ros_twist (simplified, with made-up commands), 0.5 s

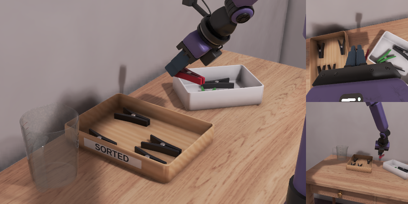R 653 -24 119, 56 34 -76, 51 -86 -1, 6. Camera -218 445 542, 80 -38 -46, -42 -91 2

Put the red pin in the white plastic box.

twist: {linear: {x: 0.093, y: -0.089, z: 0.001}, angular: {x: 0.00, y: 0.00, z: -0.66}}
gripper: {position: 0.004}
